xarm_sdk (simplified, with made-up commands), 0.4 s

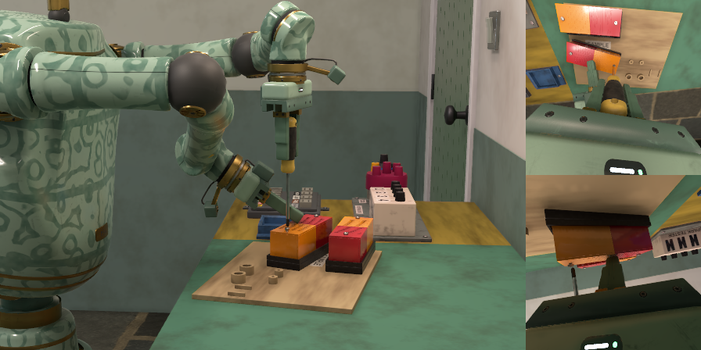R 506 58 88, 81 15 -56, -18 98 0, 0. L 499 -5 215, 0 1 -100, -26 -96 -1, 30. Base. Camera 691 -1354 414, -17 97 -17, 99 17 0
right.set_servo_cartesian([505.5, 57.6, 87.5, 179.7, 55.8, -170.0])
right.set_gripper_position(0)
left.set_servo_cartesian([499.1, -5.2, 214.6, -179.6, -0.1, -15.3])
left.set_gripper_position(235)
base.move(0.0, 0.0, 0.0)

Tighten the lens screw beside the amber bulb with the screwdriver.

right.set_servo_cartesian([505.2, 56.3, 78.4, 180.0, 54.3, -169.9])
left.set_servo_cartesian([500.1, -5.5, 214.8, -179.8, 0.2, 39.9])
left.set_gripper_position(161)
base.move(0.0, -0.1, 0.0)
